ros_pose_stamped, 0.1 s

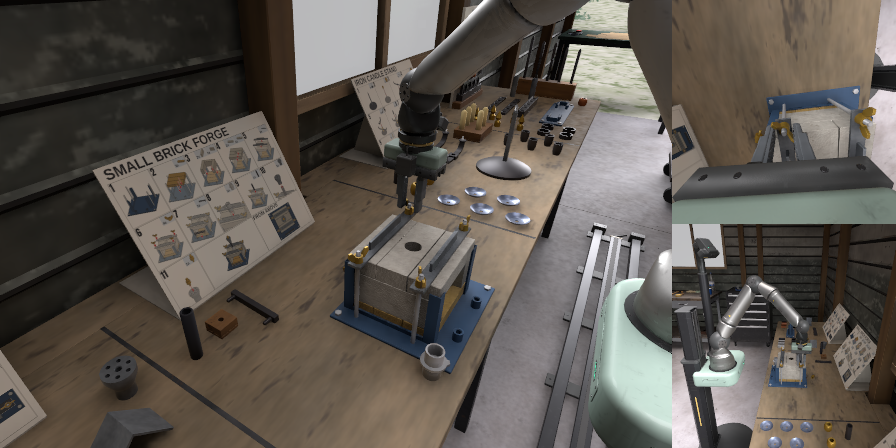R 510 -49 153, 0 0 -100, -100 8 0, 25. Base. Camera 243 661 556, 45 -73 -52, -85 -53 0
pose: {position: {x: 0.5105, y: -0.0493, z: 0.1533}, orientation: {x: -0.680, y: 0.733, z: 0.000, w: 0.001}}
gripper: {position: 0.0249}
base: {forward: 0.0000, left: 0.0000, turn_left: 0.000}

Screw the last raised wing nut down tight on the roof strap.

pose: {position: {x: 0.5106, y: -0.0493, z: 0.1533}, orientation: {x: -0.681, y: 0.733, z: 0.000, w: 0.001}}
gripper: {position: 0.0215}
base: {forward: 0.0000, left: -0.0002, turn_left: 0.000}
